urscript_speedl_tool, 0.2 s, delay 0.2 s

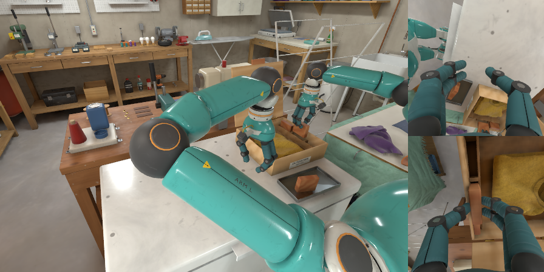R 437 466 848, 0 100 0, -92 0 -39, 14, tips 0 -16 145, 12 15 147, -12 16 146. L 142 394 489, 1 100 0, -67 1 74, 34, tips 0 26 146, 12 -25 146, -12 -25 147. Base. Camera 1424, 0 53 85, 100 0 0

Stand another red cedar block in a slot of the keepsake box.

speedl(in_tool([-0.001, 0.000, 0.003, 0.00, 0.00, 0.00]), a=5) # right
rq_move(255) # right
set_thumb([0.000, 0.000, 0.000]) # right
set_index([0.000, 0.000, 0.000]) # right
set_middle([0.000, 0.000, 0.000]) # right
speedl(in_tool([0.000, 0.000, 0.000, 0.00, 0.00, 0.00]), a=5) # left
rq_move(186) # left
set_thumb([0.000, 0.000, 0.000]) # left
set_index([0.000, 0.000, 0.000]) # left
set_middle([0.000, 0.000, 0.000]) # left
set_base([0.000, 0.000, 0.00])
